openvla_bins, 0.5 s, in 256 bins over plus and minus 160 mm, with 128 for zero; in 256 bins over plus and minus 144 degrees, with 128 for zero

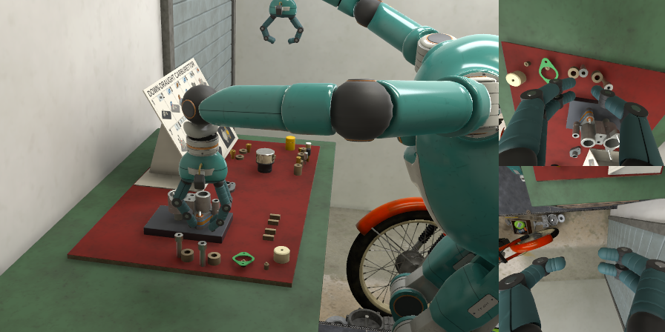R 106 -407 1779, -3 92 39, -98 -10 16, 42, tips 0 -30 129, 12 29 130, -12 29 130. L -88 107 1045, -2 92 39, -100 -4 5, 23, tips 0 23 145, 12 -17 146, -12 -17 146. Base. Camera 610, 2 -92 -39

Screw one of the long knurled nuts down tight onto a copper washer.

128 128 128 128 128 128 85 128 128 128 128 128 128 128 128 128 122 134 122 128 128 128 46 128 127 128 128 128 128 128 128 128 128 128 128
